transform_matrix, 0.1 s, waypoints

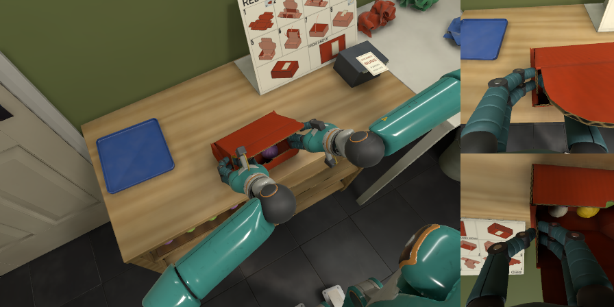R 542 5 898, 75 13 -65, -21 98 -6, 0, tips 0 -9 145, 12 7 147, -12 6 146. L 523 199 900, 77 6 -63, 1 -100 -7, 0, tips 0 7 145, 12 -9 147, -12 -8 147. Base. Camera 223 304 1531, 46 -16 -88, -41 -91 -5
right matrix: -0.622 -0.212 0.754 0.542 -0.181 0.975 0.125 0.005 -0.762 -0.059 -0.645 0.898; gripper: 0.000; thumb: 0.000 -0.009 0.145; index: 0.012 0.007 0.147; middle: -0.012 0.006 0.146
left matrix: 0.637 0.015 0.771 0.523 -0.047 -0.997 0.058 0.199 0.769 -0.073 -0.635 0.900; gripper: 0.000; thumb: 0.000 0.007 0.145; index: 0.012 -0.009 0.147; middle: -0.012 -0.008 0.147
base: 0.000 0.000 0.000

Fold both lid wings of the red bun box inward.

right matrix: -0.625 -0.213 0.751 0.542 -0.186 0.975 0.122 0.005 -0.758 -0.063 -0.649 0.897; thumb: 0.000 0.002 0.140; index: 0.012 -0.001 0.143; middle: -0.012 0.000 0.144
left matrix: 0.644 0.011 0.765 0.522 -0.054 -0.997 0.059 0.200 0.763 -0.079 -0.642 0.896; gripper: 0.001; thumb: 0.000 0.009 0.145; index: 0.012 -0.010 0.147; middle: -0.012 -0.009 0.146
